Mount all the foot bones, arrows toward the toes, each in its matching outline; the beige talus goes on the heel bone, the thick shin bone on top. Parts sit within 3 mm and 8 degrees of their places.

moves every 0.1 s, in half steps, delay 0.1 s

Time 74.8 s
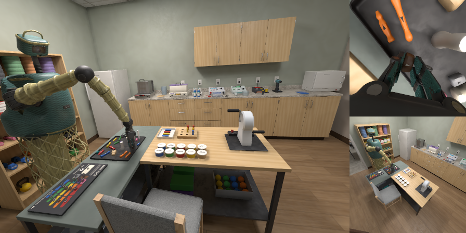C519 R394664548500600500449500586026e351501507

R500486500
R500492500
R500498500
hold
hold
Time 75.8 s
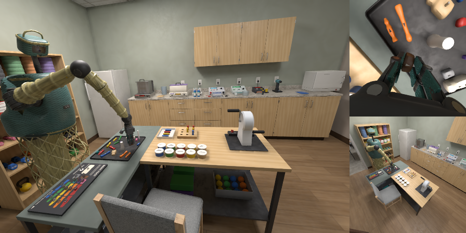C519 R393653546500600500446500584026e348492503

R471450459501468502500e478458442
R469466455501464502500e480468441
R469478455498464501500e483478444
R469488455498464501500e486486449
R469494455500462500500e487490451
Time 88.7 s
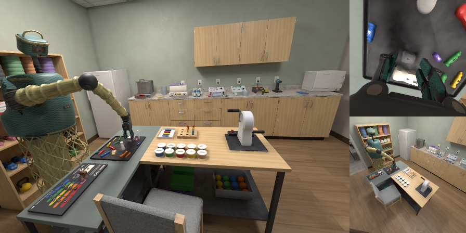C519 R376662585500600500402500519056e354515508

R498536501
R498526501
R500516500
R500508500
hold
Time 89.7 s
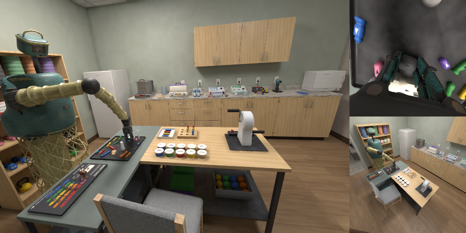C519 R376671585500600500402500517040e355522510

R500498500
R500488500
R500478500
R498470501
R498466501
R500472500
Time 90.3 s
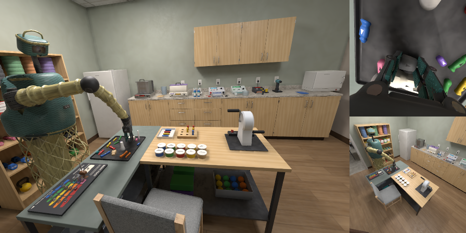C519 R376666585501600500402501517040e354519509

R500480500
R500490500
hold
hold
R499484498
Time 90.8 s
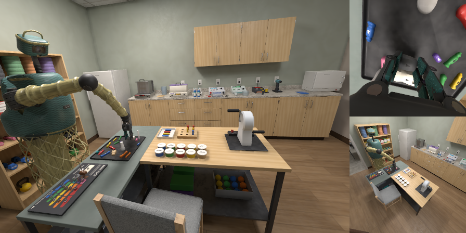C519 R376662585500600500402500517040e354516507

R496466493500496500500e495470489
R488448475500490500500e490452471
R476440456500484500500e486442449
R465446433501476502500e483444435
R459458416499468503500
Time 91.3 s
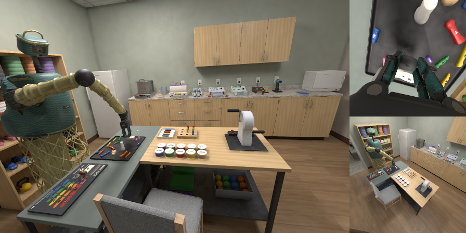C519 R373652580501600500401501511040e352506501

R455472408499466503500
R453482405498464501500
R451492404498464501500
R451496404498464501500
R452498403498464501500
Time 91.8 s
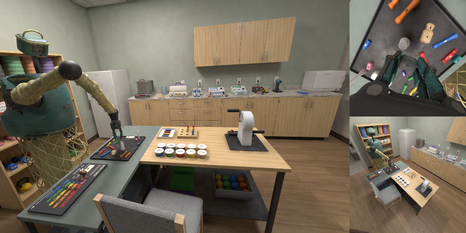C519 R361644555501600500402501478040e346494480

R452500403498464501500
R452500403499464503500
R453500405498466501500e467476438
R452500406498466501500
R451500404498464501500
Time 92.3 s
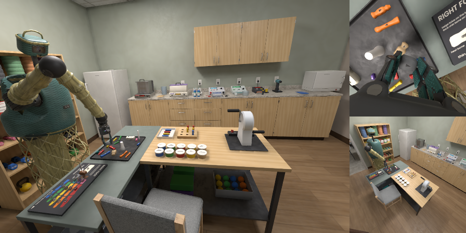C519 R347644529500600501415501447040e337488460

R452500403498464501500
R452500403498464501500
R453500405498464501500
R453500405498464501500
R453504405498466501500e455482449
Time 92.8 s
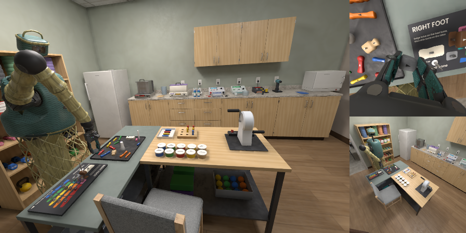C519 R333644502501600501439501421040e325482443

R453508405498466501500e457486448
R453514405498464501500e460492455
R455522408498466501500
R459536417498470501500
R466546430498474501500
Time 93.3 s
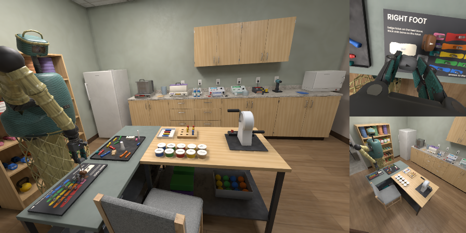C519 R320648476500600501469501405040e313480428

R476550452498482501500
R488546475497492499500
R497532490497496499500e498540474
R499518498e498524483
hold
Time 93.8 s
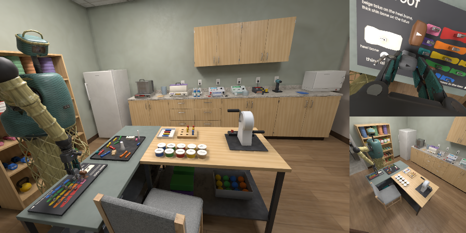C519 R314660464500600500483500401040e311491419

hold
R501500502
hold
hold
hold
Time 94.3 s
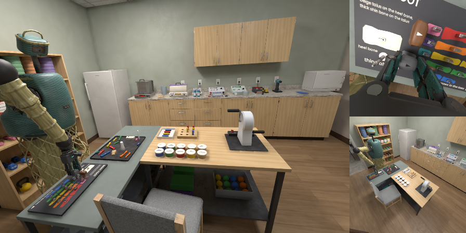C519 R314661464500600500483500401040e311492418

R499498503
hold
R501498502
hold
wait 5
R498502501
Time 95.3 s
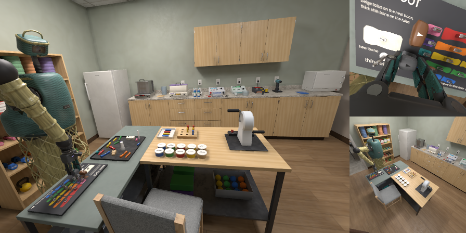C519 R314661465500600500483500401040e311492419

R498504501
R498504501
R500506500
R500506500
R498504501
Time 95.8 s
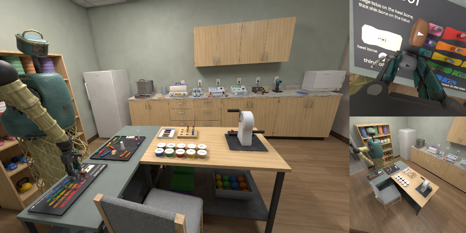C519 R314662465500600500483500401040e311493418

R498504501
R500506500
R501506502
R501504502
R499504503
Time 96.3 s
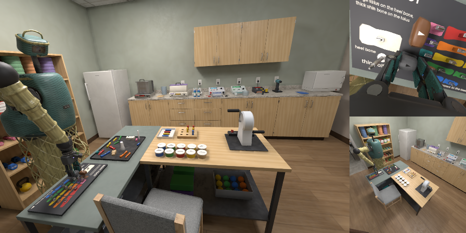C519 R314664465500600500483500401040e312495418

R499506503
R501506502
R501506502
hold
R501500502
hold
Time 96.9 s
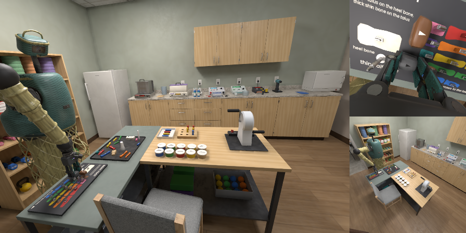C519 R314665464500600500483500401040e312497417

hold
hold
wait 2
R499500503500500500510
R500500504500500500507
hold
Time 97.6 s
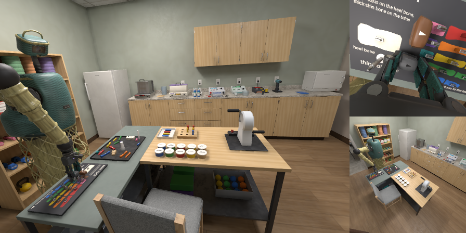C519 R314665465500600500483500401049e312497417

R501496502
R498482501
R499466503
R503448510500502500500
R507438523500504500500
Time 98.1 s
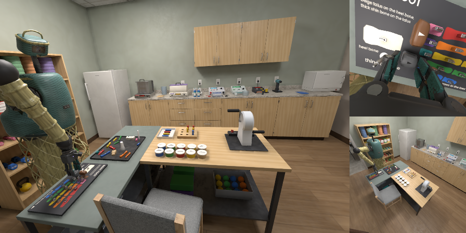C519 R314660465500600500483500401047e312493419

R516446550500508500500e510450542
R526462576500512500500e526472548
R532478591500514500500e542494553
R535490599500514500486e550510556
R536498600500514500500e552518557
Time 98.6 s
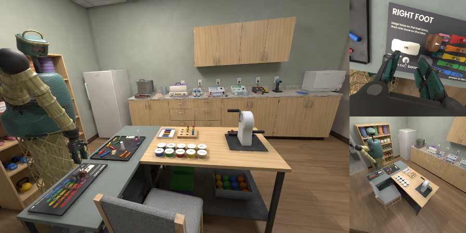C519 R321649483500600500473500404047e317482431

R533500600503516501500e550522556
R533500600502516499500e548520557
R533500600502516499500e545522560
R534500601502516499500e542520562
R536500600502514499500e539518566
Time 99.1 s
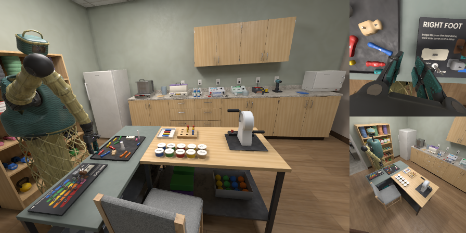C519 R330649511500600500459500409033e331487449

R533500600502514499500e538518568
R533500600502516499500e534518566
R533500600502516499500e531518567
R533500600502516499500e527520569
R536498600500514500500e525518570
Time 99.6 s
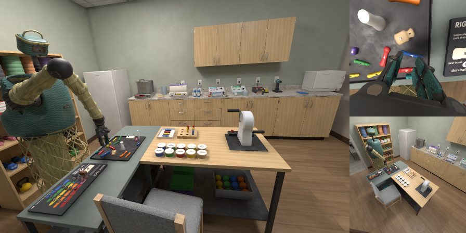C519 R340649539500600500446500416033e342492469

R536498600500514500500
R533500600502516499500
R532502598502516499500
R534510597502514499500
R532522593502514499500
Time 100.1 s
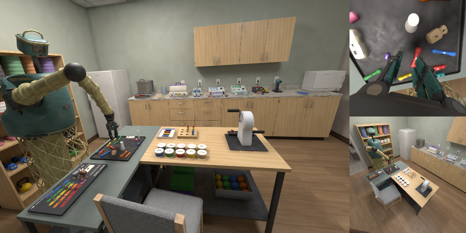C519 R350649566500600499434499425033e348498488

R525536574502512499500
R518546549502508499500
R509542527502504499500
R503532510
R501520502
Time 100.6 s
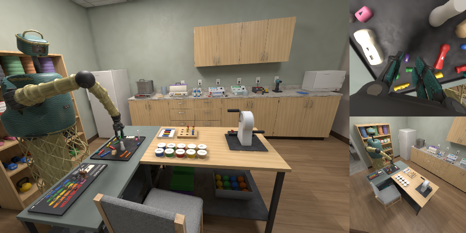C519 R356659581499600500428499431033e353510502

R500512500
hold
R499502498
R499500498
hold
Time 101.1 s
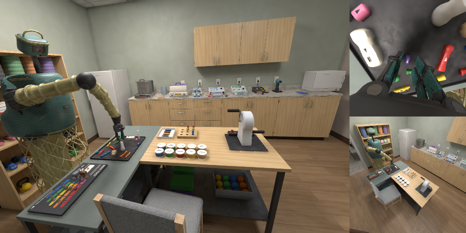C519 R356662581500600500428500431033e353513503

hold
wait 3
R502514499500498500500
R502530499499496498500
R502536499
R501532502500500500500
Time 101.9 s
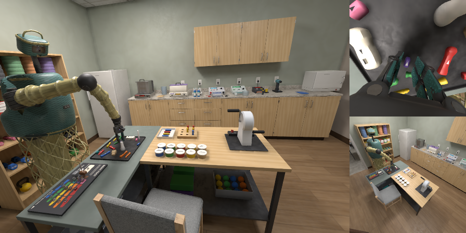C519 R356666581500600500429500429033e354515504

R498524501
R499514498
R500506500
hold
hold
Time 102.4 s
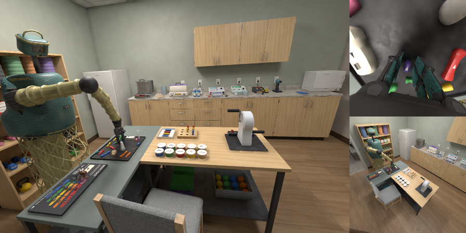C519 R356671581500600500429500429033e355519505

R500500500500500500474
hold
hold
hold
R500498500
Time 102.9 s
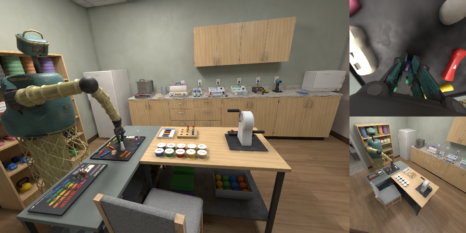C519 R356671581500600500429500429015e355520505

R500488500
R500476500
R500468500
R498466501
R498472501
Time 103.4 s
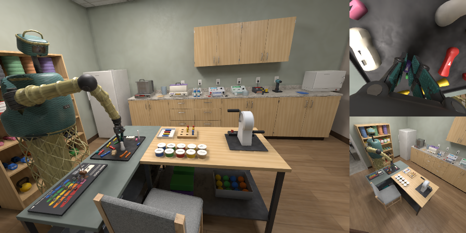C519 R356665581500600500429500429015e354516504

R500482500
R502490499
hold
hold
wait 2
R499484498
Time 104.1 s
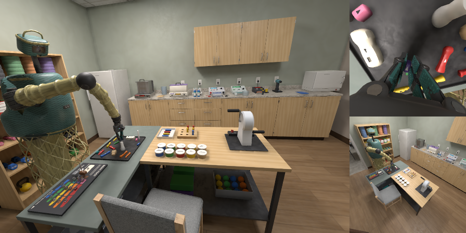C519 R356662581500600500429500429015e353513503

R497466490500502500500e493466490
R493452468500506500500
R488446444500512500500
R483460419500516500500
R481478402499520503500
